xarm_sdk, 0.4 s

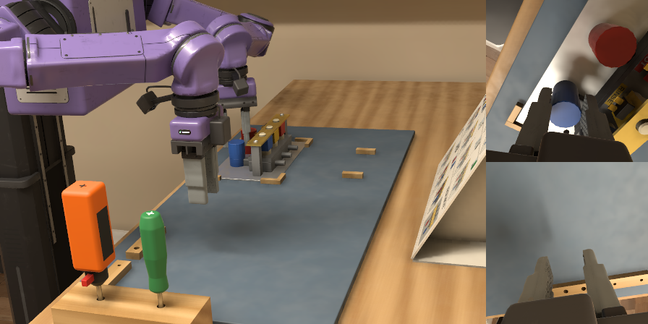R 430 -391 128, 0 0 -100, -6 -100 0, 35. L 355 32 66, 1 1 -100, 95 31 1, 33. Base. Camera 807 -1419 558, -27 90 -34, 96 27 -7
right.set_servo_cartesian([429.6, -391.0, 127.6, -179.9, 0.0, -3.5])
right.set_gripper_position(312)
left.set_servo_cartesian([355.0, 31.6, 66.3, 179.6, -0.2, 108.1])
left.set_gripper_position(295)
base.move(0.0, 0.0, 0.0)

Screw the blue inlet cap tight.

right.set_servo_cartesian([429.7, -391.5, 127.3, -179.9, 0.0, -3.5])
left.set_servo_cartesian([356.6, 30.8, 67.2, 179.6, -0.2, 98.8])
left.set_gripper_position(0)
